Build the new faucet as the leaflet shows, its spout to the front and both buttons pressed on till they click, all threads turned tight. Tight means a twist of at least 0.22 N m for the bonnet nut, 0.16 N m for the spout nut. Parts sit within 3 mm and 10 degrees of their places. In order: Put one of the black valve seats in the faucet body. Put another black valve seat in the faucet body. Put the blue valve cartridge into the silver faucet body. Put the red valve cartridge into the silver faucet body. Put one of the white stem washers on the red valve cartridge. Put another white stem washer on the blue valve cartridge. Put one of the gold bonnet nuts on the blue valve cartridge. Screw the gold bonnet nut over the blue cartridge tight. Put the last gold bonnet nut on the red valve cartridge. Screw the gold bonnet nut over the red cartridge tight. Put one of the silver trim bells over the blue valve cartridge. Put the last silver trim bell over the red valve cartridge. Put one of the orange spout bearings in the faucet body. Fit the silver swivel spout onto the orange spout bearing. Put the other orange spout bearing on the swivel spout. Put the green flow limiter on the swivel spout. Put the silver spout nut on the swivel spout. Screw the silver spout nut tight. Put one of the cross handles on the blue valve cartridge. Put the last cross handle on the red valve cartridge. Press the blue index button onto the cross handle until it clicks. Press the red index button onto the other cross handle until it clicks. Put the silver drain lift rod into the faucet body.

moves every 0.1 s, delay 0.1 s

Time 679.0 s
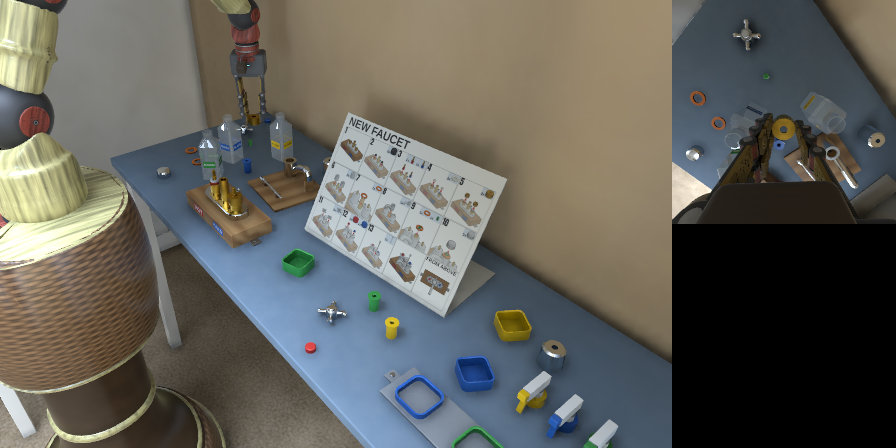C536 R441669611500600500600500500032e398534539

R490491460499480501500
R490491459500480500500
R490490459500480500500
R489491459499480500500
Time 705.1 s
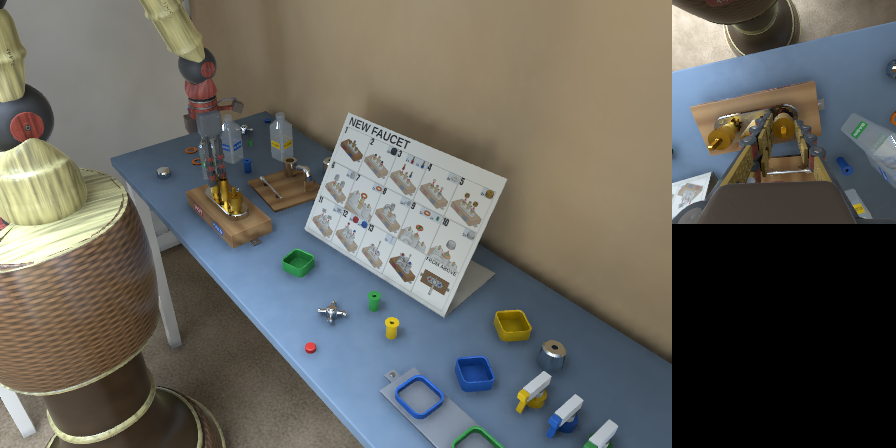C536 R424679545500600501452499587032e389518507

R500499499500546500500
R500498499500559500500
R500498499499559500500
R500498499499559500500
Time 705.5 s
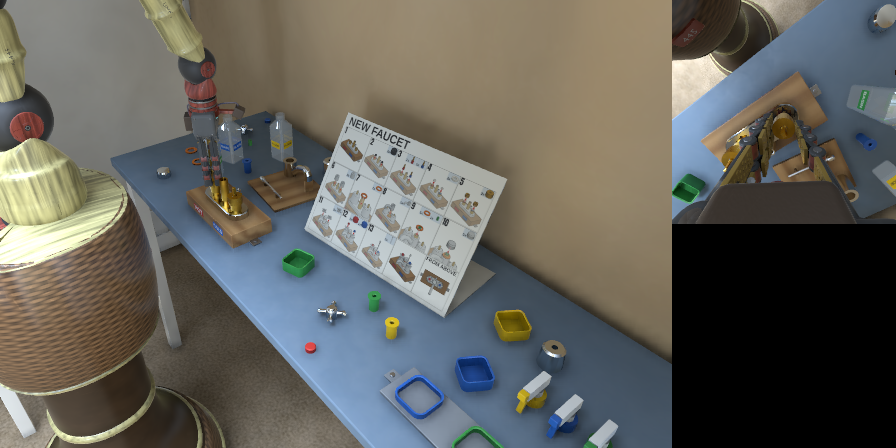C536 R424679545500600501500499600032e389518507

R499498499500559501500
R499498499500560501500
R499498499500560501500
R499498499500559500500
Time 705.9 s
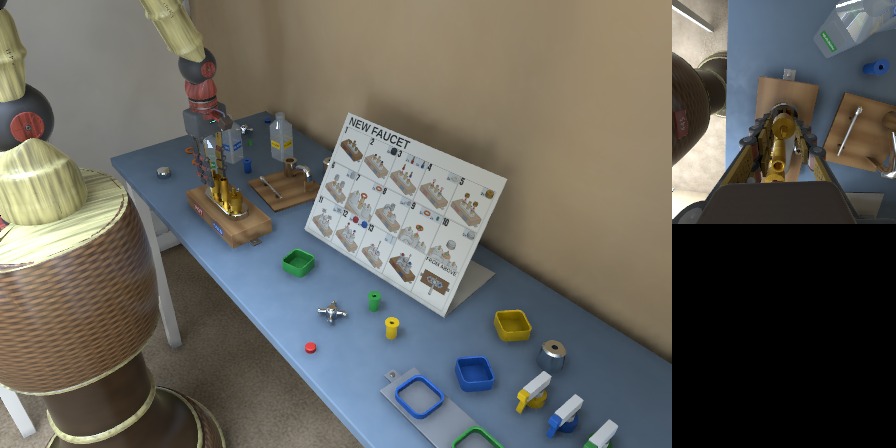C536 R424679545500600501573500568032e389518507

R499498499500559500500
R499498499500559501500
R499498499500560501500
R499498499500560501500
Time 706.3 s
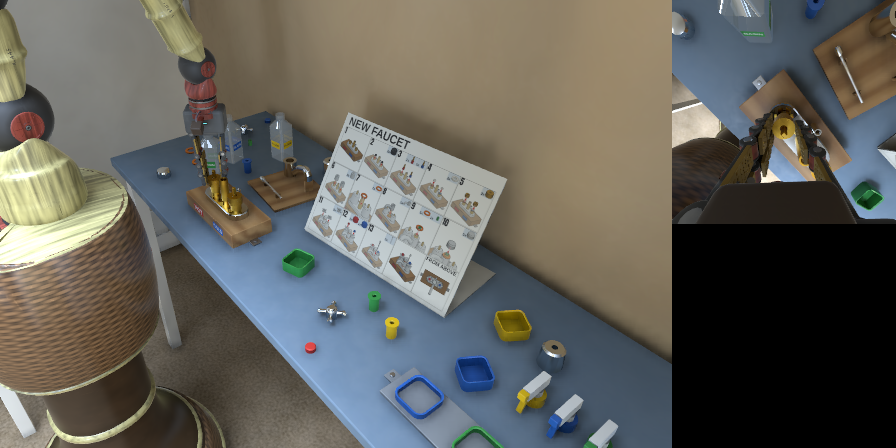C536 R424679545500600500600500493032e389518507

R499498499500560501500
R499498499500559501500
R499498499500559500500
R499498499500560500500
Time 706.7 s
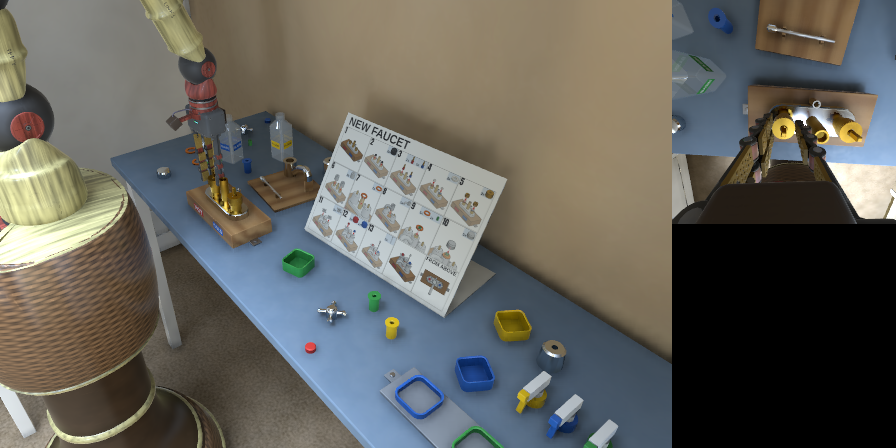C536 R424679545500600500563500422032e390518507

R499498499500560500500
R499498499500559500500
R499498499500559500500
R499498500500560500500
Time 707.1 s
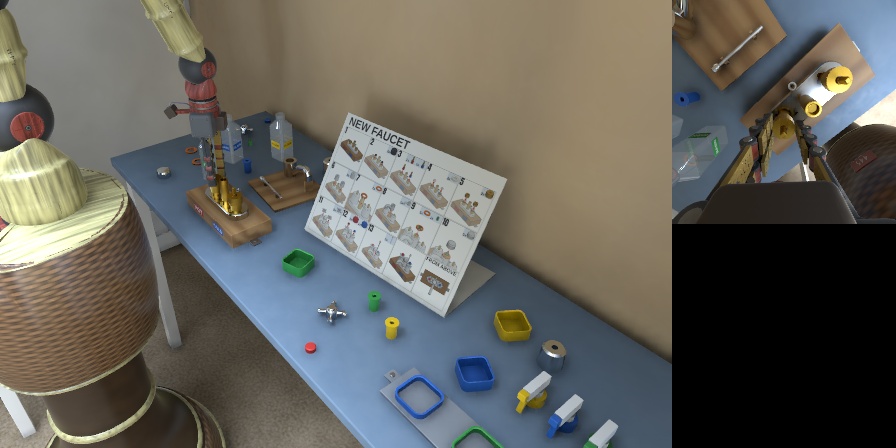C536 R424679545500600500485500401032e390518507

R499498500500560500500
R500498500500559500500
R500497499500559500500
R500497499500560500500
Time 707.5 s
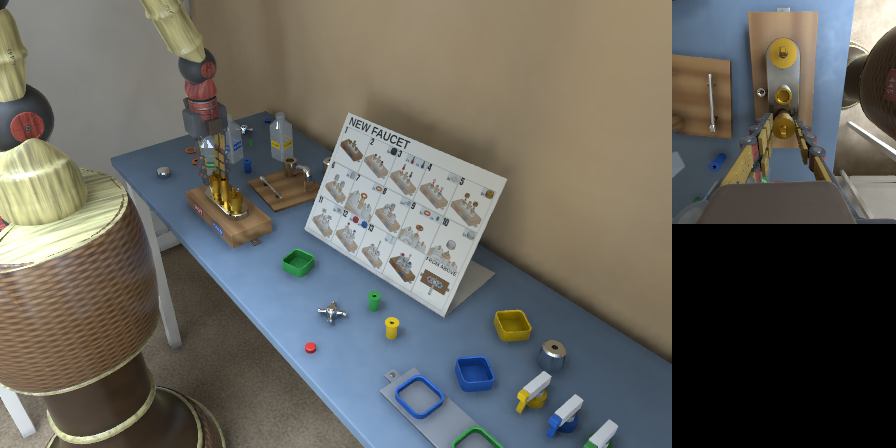C536 R424679545500600500412500452032e390518507

R500497499500560500500
R500497499500560500500
R500497499500555500510
R500497499500536500506
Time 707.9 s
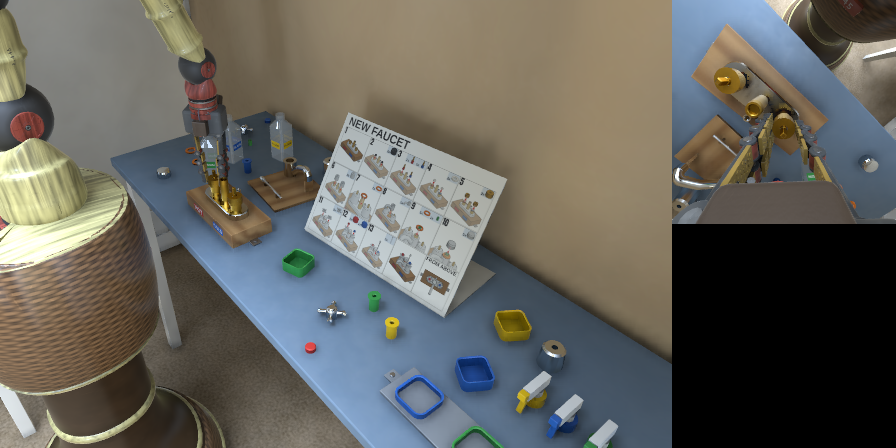C536 R424679545500600500403500523032e390518507

R500497499500515500500
R500497499500503500500
hold
hold
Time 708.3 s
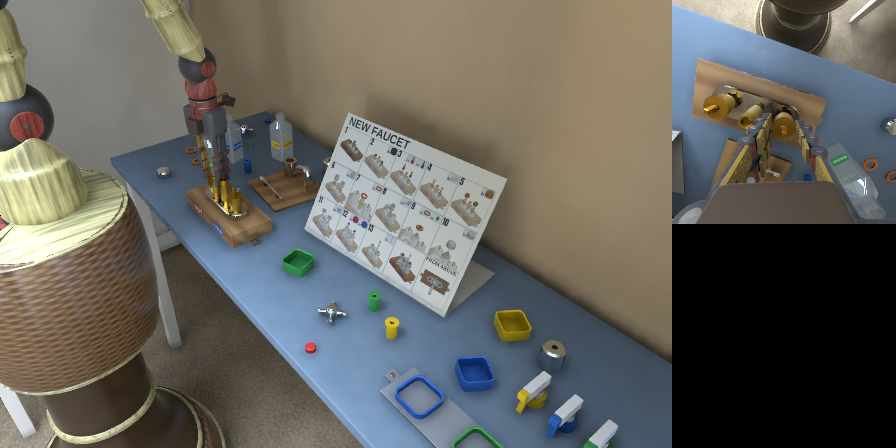C536 R424679545500600500415500553039e390518507

R499499498500496500500
R499499498500478500500
R500499499500457500500
R500499499500445500500
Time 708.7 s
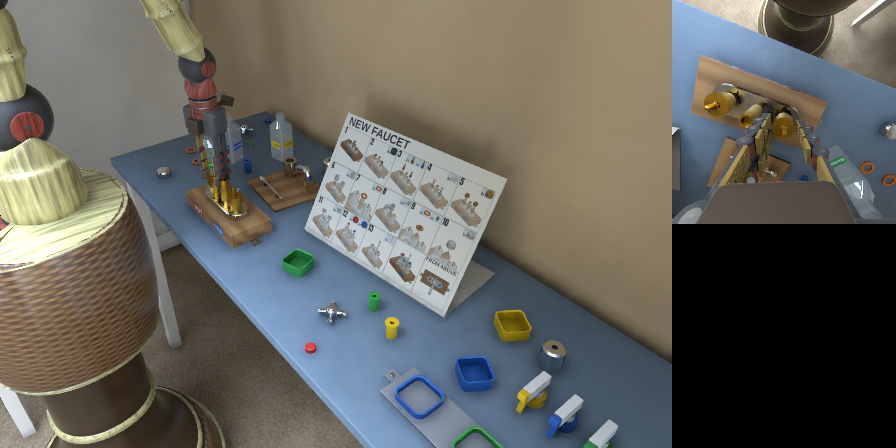C536 R424679545500600500410500543038e389518507

R500499499500442500500
R500498498500442500500
R500498498500442500500
R500498498500442501500
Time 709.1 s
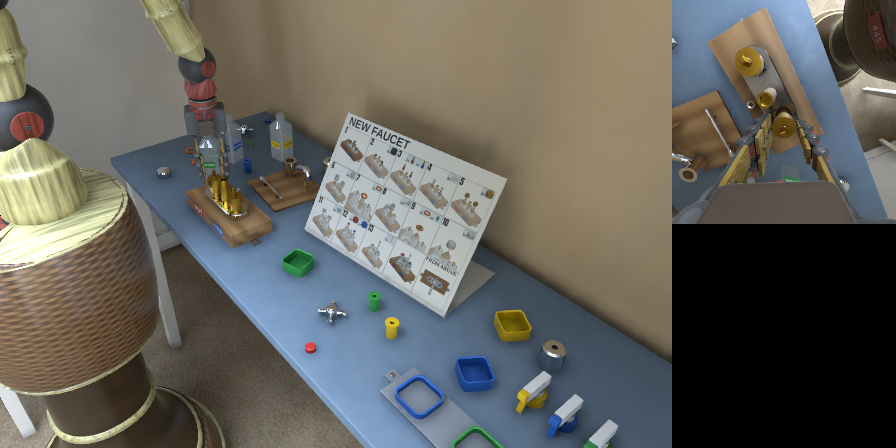C536 R424679545500600500406500467038e390518507

R499499499500442501500
R500499499501442500500
R500499499501442500500
R500498498500442500500
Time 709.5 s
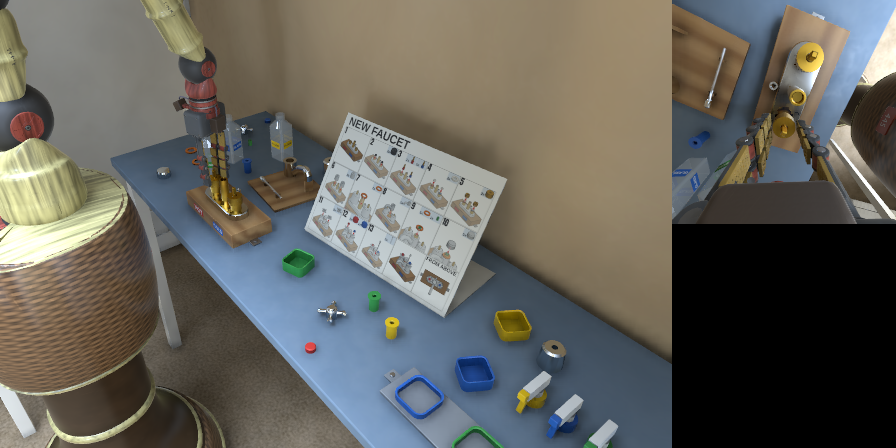C536 R424679545500600500458500409038e390518507

R500498498500442500500
R500498499500442500500
R500499499500442500500
R500499499500442500500
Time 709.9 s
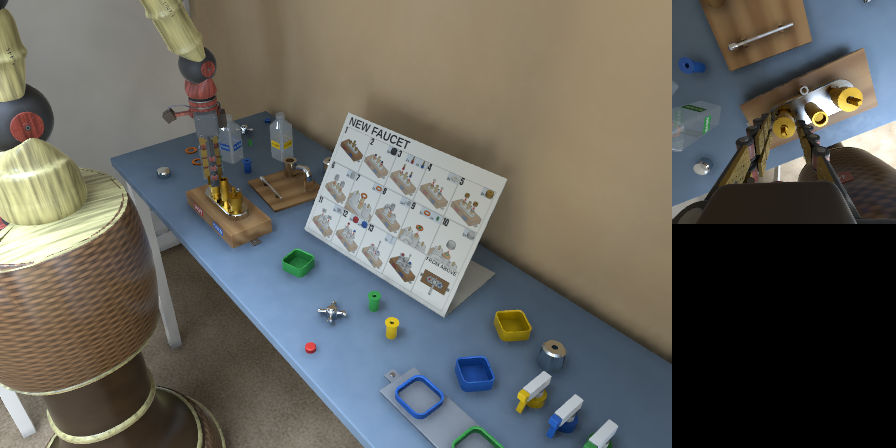C536 R424679545500600500537500407038e390518507

R500499499501442500500
R500498499501442500500
R500498498500442500500
R500498498500442500500
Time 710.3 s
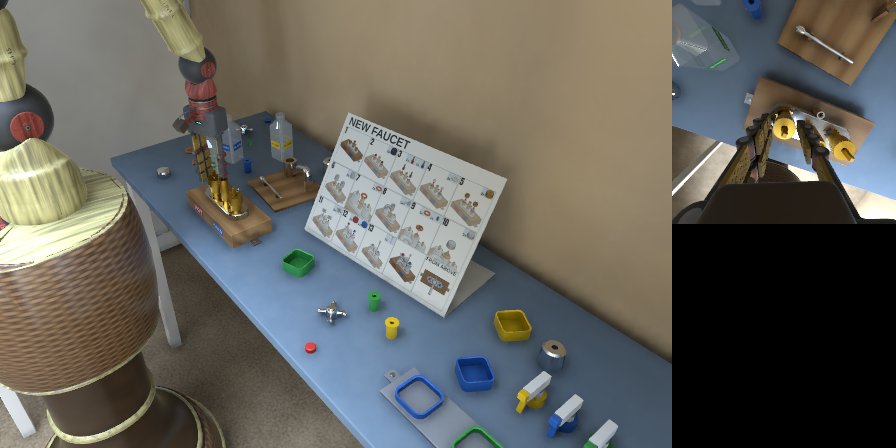C536 R424679545500600501593500462038e390518507

R500499499500442500500
R500499499500442500500
R499499499500442500500
R499498499501442500500
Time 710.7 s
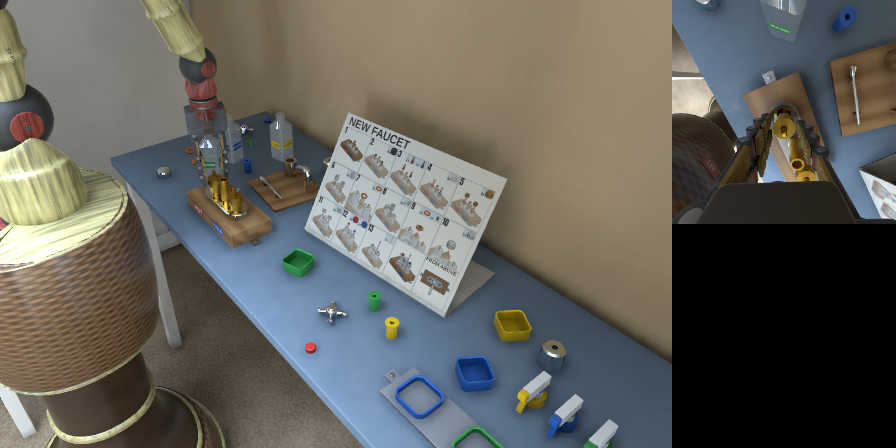C536 R424679545500600500591500541038e390518507

R500498499501442500500
R500498498501442500500
R500499498500446500500
R500499498500465500500
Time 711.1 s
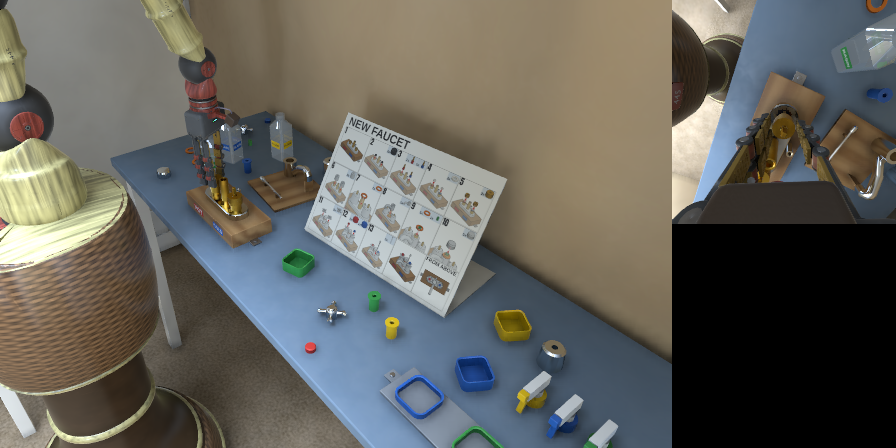C536 R424679545499600500534500594038e390518507

R500498499500485500500
R500498499
R500498499500500500462
hold
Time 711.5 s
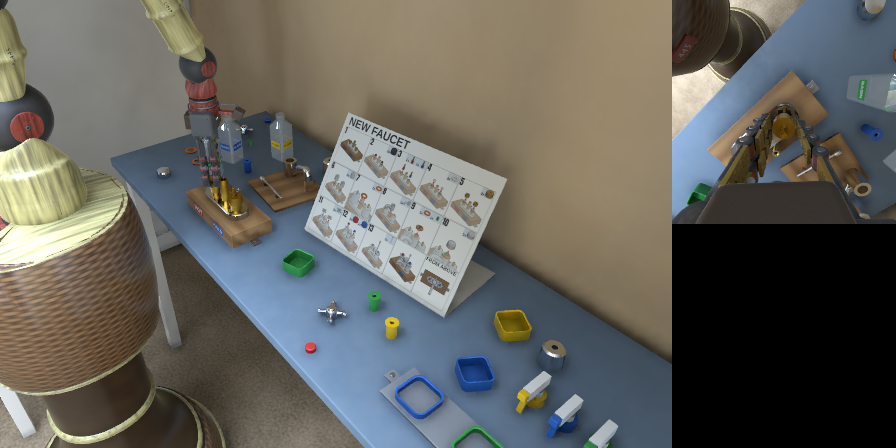C536 R424679545499600500503500600039e390518507

hold
hold
hold
hold
hold
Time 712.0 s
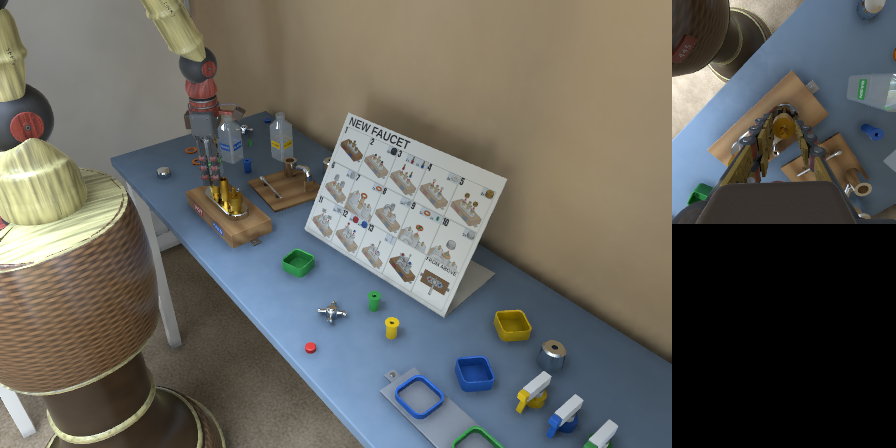C536 R424679545499600500503500600033e390518507

hold
hold
hold
hold
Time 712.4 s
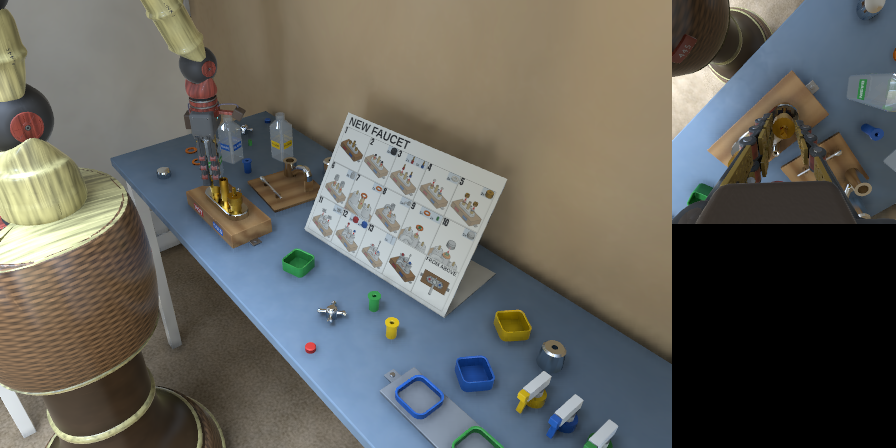C536 R424679545499600500503500600033e390518507

hold
R500499499500521500500
R500499499500542500500
R500499499500553500500
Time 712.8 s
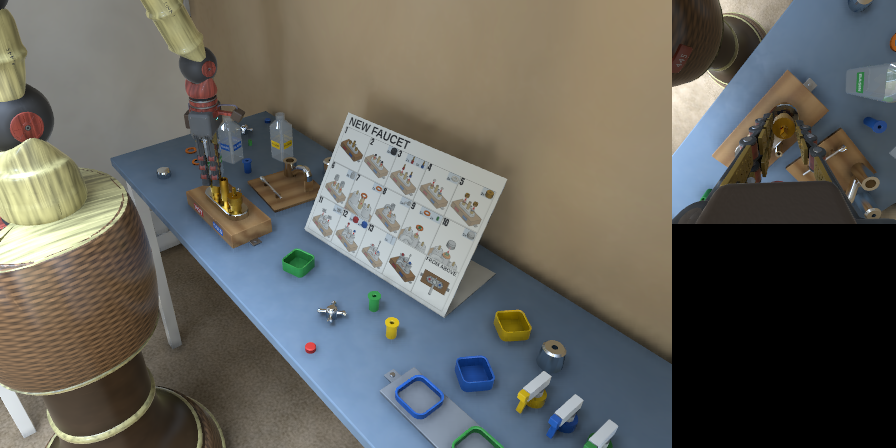C536 R424679545499600500521500598032e390518507

R500499499500554500500
R499499498500554500500
R499499498500554500500
R499498499500554500500
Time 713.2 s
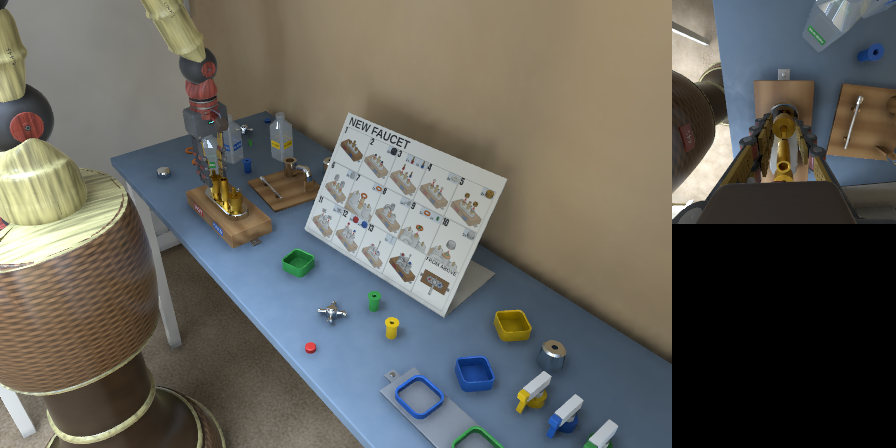C536 R424679545499600501582500558032e390518507

R499498499499554500500
R499498499499554500500
R499498499500554500500
R499498499501555500500
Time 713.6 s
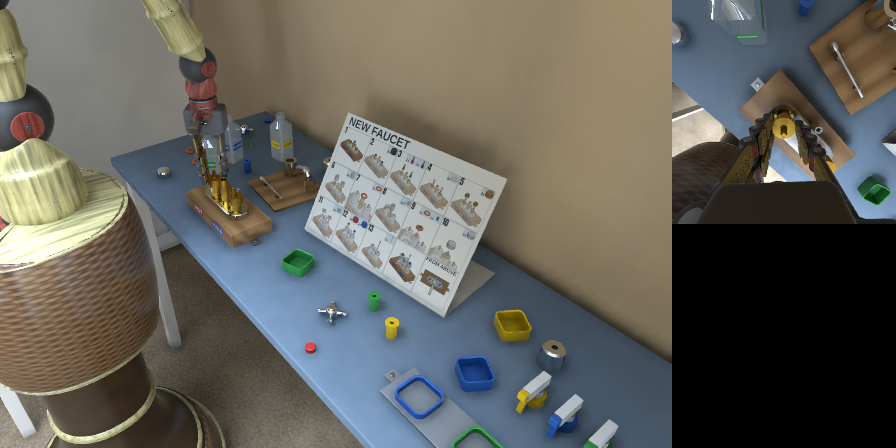C536 R424679545500600500599500487032e390518507

R499498499500555500500
R499498499500554500500
R499498499500554500500
R499498499500554500500
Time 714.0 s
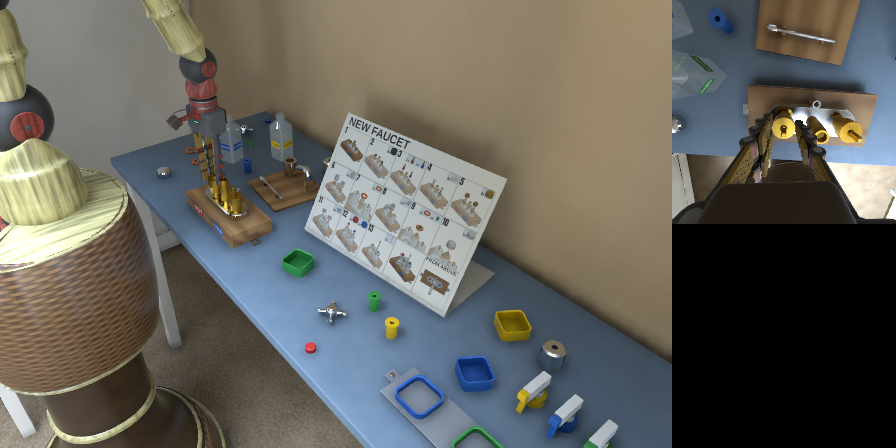C536 R424679545500600500563500423032e390518507

R499498499500553500500
R499498499500546500500
R499498500500539500500
R500498499500534500500
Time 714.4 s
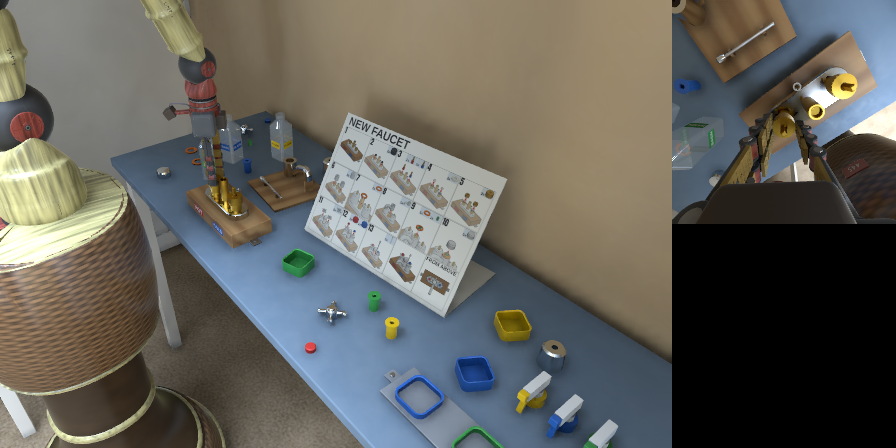C536 R424679545500600500501500400033e390518507

R500498499500534500500
R500498499501534500500
R499498499501532500500
R500498499500526500500
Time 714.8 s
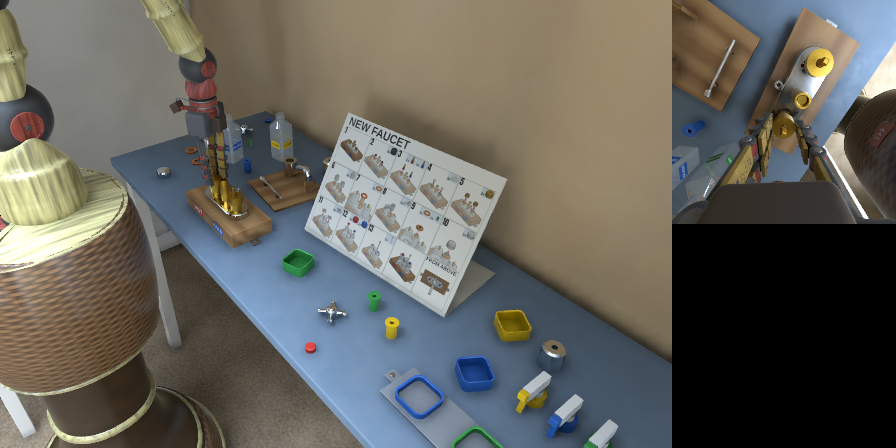C536 R424679545500600500458500409033e390518507

R500498499500519500500
R500498499500512500500
R500499499500509500500
hold
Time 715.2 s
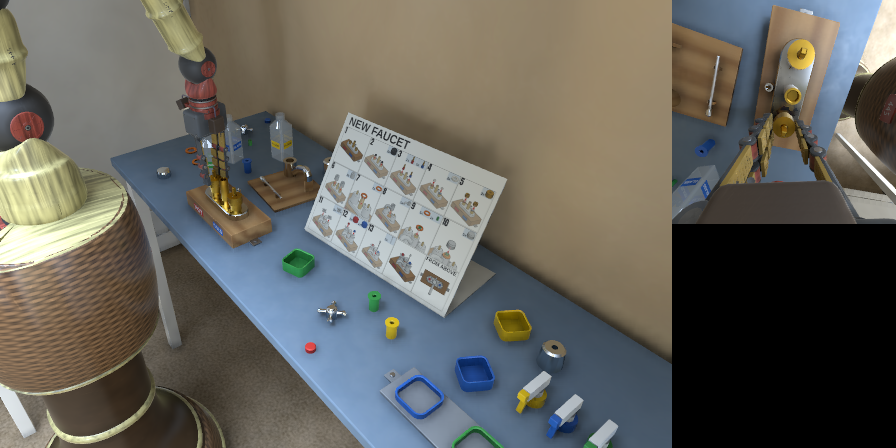C536 R424679545499600500439500421033e390518507

hold
hold
R500498499501503500500
R500498499501506500500
R500498499500506500500
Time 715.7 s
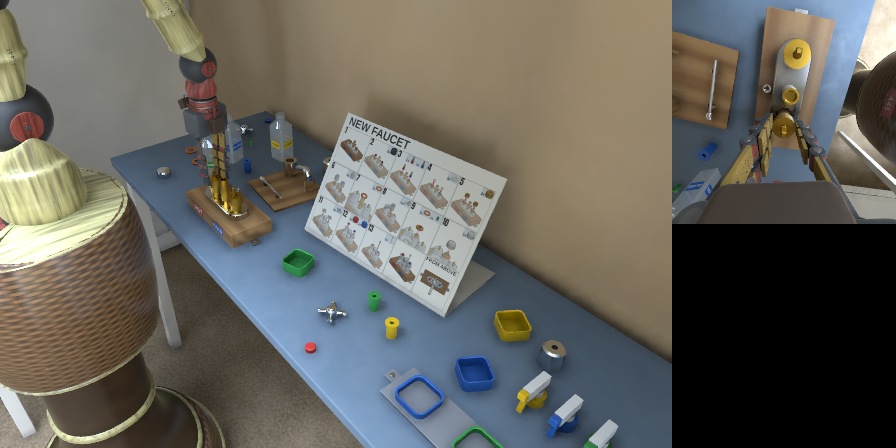C536 R424679545499600500435500424032e390518507

hold
hold
hold
R499499499501504500500
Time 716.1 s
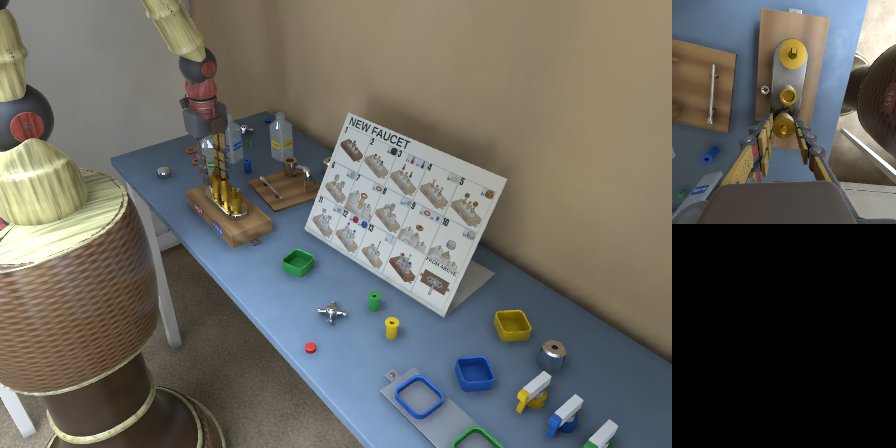C536 R424679545500600500432499427032e390518507

R499499499501507500500
hold
R500498499500503500500
hold
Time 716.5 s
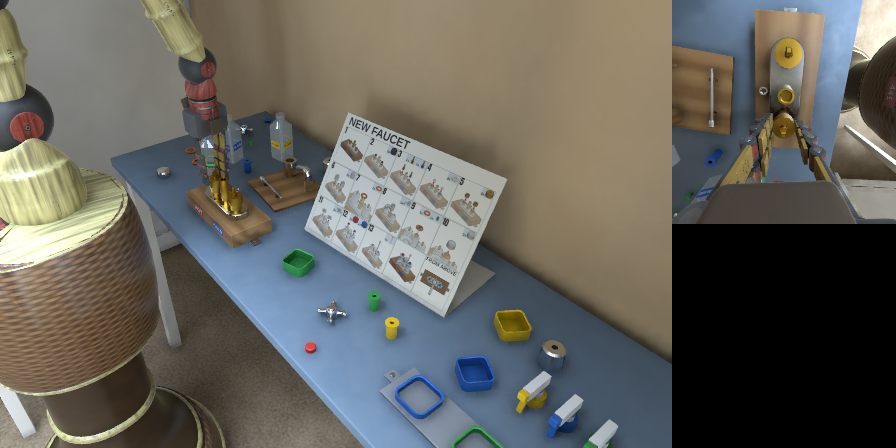C536 R424679545500600500428500431032e390518507

hold
R500498499500514500500
R500498499500526500500
R500498499500527500500
R500499499500519500500
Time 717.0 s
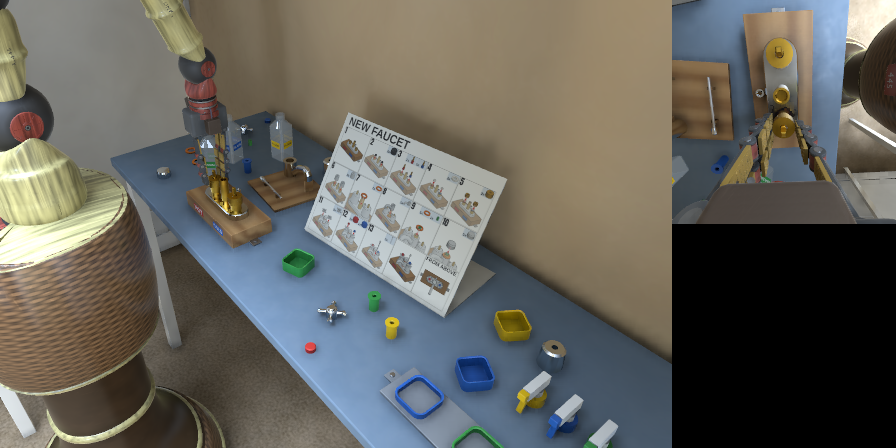C536 R424679545500600500417500444033e390518507

R500499498500512500500
R500499498500508500500
hold
hold
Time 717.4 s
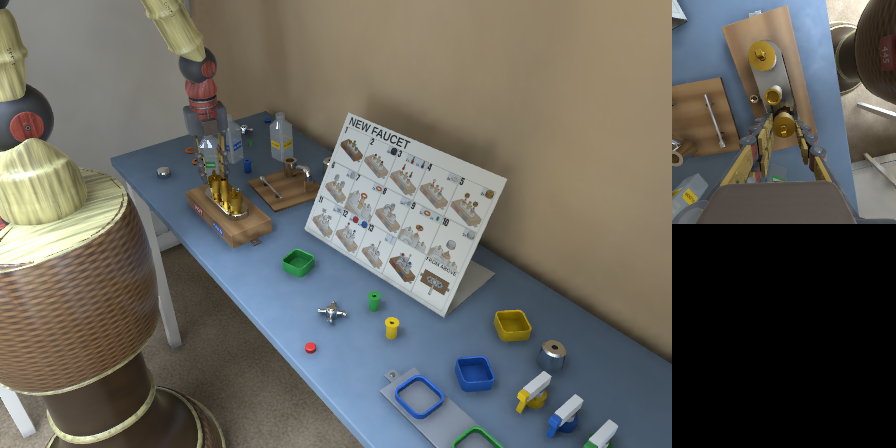C536 R424679545500600500409500459033e390518507

R500499498500502500510
R500499498500502500506
hold
hold
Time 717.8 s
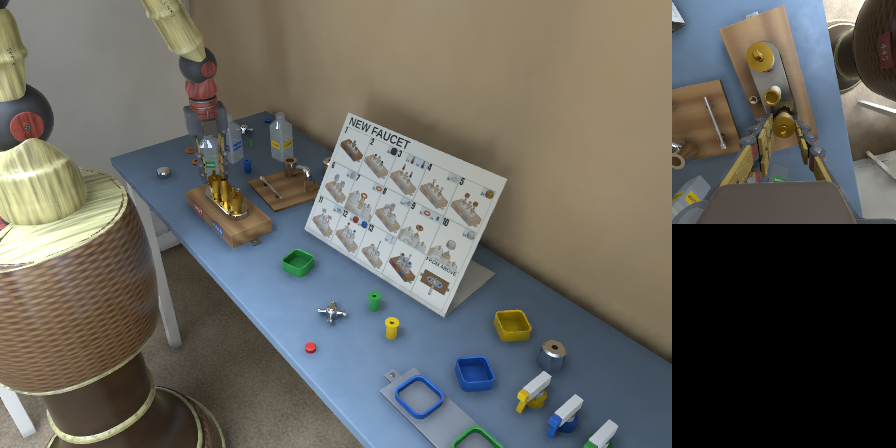C536 R424679545499600500408499461033e390518507

hold
hold
R500496499
R500488500
